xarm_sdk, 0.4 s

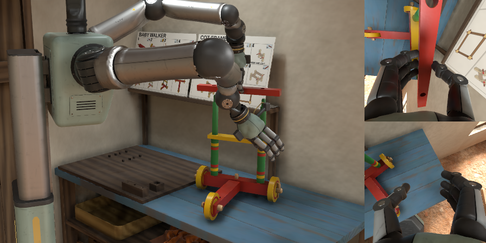R 605 -266 302, 64 -2 -77, 6 -100 7, 65, tips 0 -42 145, 23 41 147, 0 41 147, -23 41 147. L 684 91 451, 17 17 -97, 71 66 24, 23, tips 0 21 144, 23 -20 147, 0 -20 146, -23 -20 146. Base. Camera -179 -1492 731, 36 91 -23, 93 -37 0
right.set_servo_cartesian([605.4, -265.8, 302.4, 174.6, -39.5, 7.1])
right.set_gripper_position(439)
right.move_thumb(0.0, -42.2, 144.7)
right.move_index(23.0, 40.7, 146.7)
right.move_middle(0.0, 40.6, 146.6)
right.move_ring(-23.0, 40.6, 147.1)
left.set_servo_cartesian([684.2, 90.9, 450.7, 165.9, -0.4, 132.7])
left.set_gripper_position(158)
left.move_thumb(0.0, 20.7, 144.3)
left.move_index(23.0, -20.3, 146.6)
left.move_middle(0.0, -20.3, 146.3)
left.move_ring(-23.0, -20.3, 146.2)
base.move(0.0, 0.0, 0.0)

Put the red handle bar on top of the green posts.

right.set_servo_cartesian([605.4, -265.7, 302.4, 174.5, -39.6, 7.1])
right.set_gripper_position(446)
right.move_thumb(0.0, -43.1, 144.6)
right.move_index(23.0, 41.0, 146.8)
right.move_middle(0.0, 41.0, 146.6)
right.move_ring(-23.0, 40.5, 147.1)
left.set_servo_cartesian([689.4, 88.0, 447.8, 170.8, -0.4, 133.1])
left.set_gripper_position(59)
left.move_thumb(0.0, 0.6, 136.4)
left.move_index(23.0, -5.8, 141.6)
left.move_middle(0.0, -7.4, 141.9)
left.move_ring(-23.0, -7.3, 141.9)
base.move(0.1, -0.1, 0.0)
